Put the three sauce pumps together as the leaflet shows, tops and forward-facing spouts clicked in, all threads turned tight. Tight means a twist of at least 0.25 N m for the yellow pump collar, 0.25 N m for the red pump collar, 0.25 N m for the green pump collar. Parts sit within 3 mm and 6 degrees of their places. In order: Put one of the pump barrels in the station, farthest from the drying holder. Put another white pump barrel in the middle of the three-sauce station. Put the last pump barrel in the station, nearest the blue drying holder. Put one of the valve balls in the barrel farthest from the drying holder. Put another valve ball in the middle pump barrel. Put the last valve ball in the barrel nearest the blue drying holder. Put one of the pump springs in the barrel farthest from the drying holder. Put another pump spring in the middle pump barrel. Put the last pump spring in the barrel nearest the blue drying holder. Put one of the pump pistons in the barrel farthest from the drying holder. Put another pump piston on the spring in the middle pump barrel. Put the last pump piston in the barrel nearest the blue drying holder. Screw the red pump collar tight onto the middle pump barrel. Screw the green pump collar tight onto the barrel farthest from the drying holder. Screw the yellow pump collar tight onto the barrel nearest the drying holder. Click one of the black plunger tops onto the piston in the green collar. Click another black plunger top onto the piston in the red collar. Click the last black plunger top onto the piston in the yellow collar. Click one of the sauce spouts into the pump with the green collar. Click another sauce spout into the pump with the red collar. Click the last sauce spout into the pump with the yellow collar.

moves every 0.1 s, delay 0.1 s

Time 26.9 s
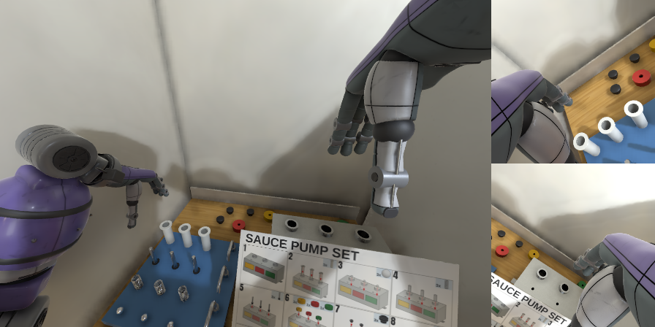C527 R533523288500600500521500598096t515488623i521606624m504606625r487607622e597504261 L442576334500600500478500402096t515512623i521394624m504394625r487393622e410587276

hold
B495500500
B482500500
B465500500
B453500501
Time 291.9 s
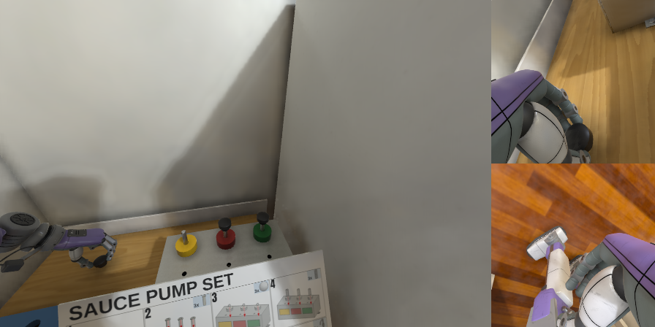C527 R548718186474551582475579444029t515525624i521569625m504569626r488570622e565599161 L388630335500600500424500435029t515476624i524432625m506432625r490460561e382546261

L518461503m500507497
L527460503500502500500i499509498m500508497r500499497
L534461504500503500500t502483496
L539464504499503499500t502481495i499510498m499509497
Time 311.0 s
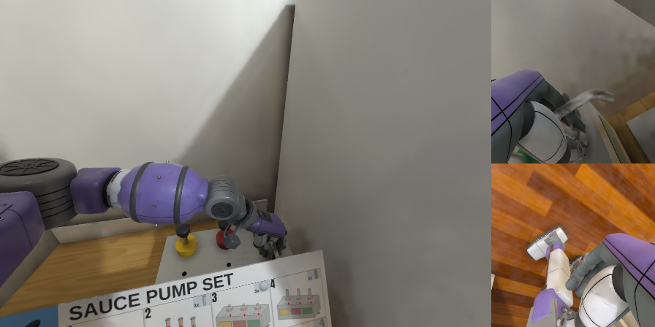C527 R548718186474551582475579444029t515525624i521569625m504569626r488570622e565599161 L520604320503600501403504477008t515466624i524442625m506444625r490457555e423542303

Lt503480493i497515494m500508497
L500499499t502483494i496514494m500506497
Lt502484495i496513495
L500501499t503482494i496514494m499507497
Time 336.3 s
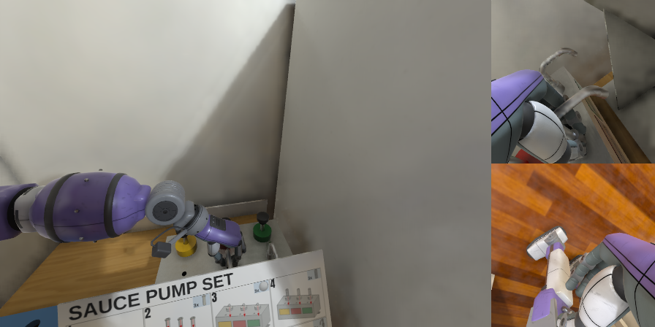C527 R548717186474551582475579444029t515525624i521569625m504569626r488570622e566599161 L493604315503600501401503486008t515466624i524444625m508441626r490457556e400542288

L500504500
L499504500
hold
L499504500500500500500
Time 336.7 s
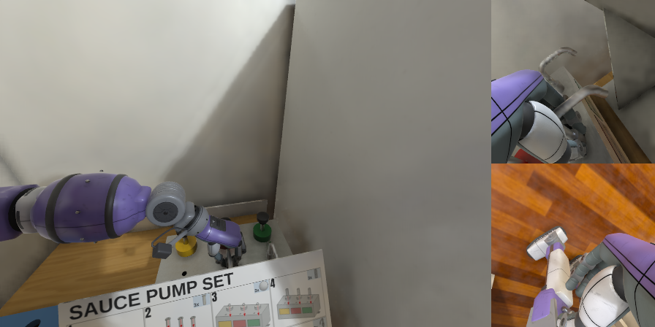C527 R548717186474551582475579444029t515525624i521569625m504569626r488570622e566599161 L493605315503600501401504486008t516466624i524444625m508441626r490457556e400543288

hold
hold
L499504500499502500500
L500503500499504500500
hold
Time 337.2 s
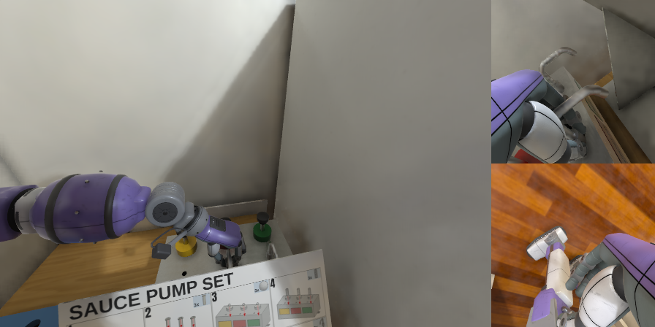C527 R548717186474550582475579444029t515525624i521569625m504569626r488570622e565599161 L493605315504600501401504487008t516466624i524444625m508441626r490457556e400543288

L500503500500502500500
hold
Li498510496
hold
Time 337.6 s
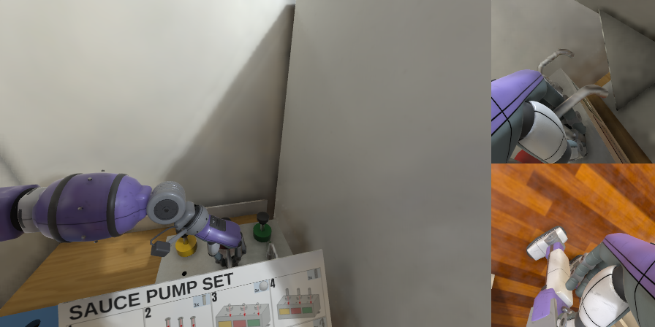C527 R548717186474550582475579444029t515525624i521569625m504569626r488570622e566599161 L493605315504600501401504491008t516466624i524444625m508441625r490457556e400543288

L499504500
L499506500
L499507500
L499508500
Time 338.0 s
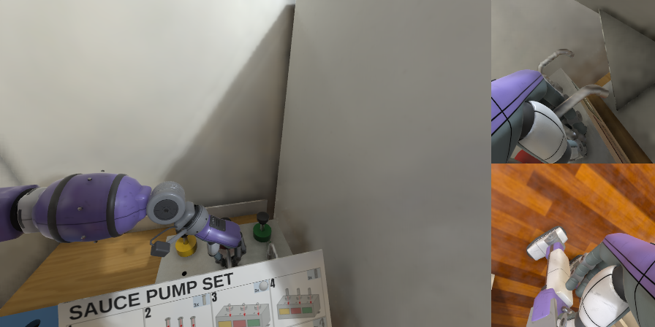C527 R548717186474550582475579444029t515525624i521569625m504569626r488570622e566599161 L493605315504600501401505491008t516466624i525445625m508441625r490457556e400543288

L499509500
L499510500
Li496512495m497514493
hold
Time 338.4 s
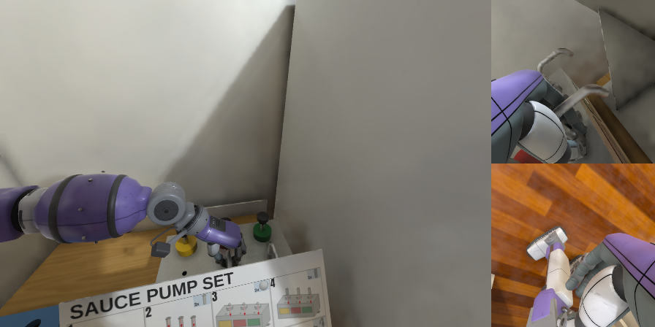C527 R548718186474550582475579444029t515525624i521569625m504569626r488570622e566599162 L493605315505600501401505491008t516465624i525445625m508441625r490457556e400544288

hold
hold
L500505502t503480492i498509496m500511495
L500502502t501493498i500503499m500504499
L500501502t500501500i500499500m500499500
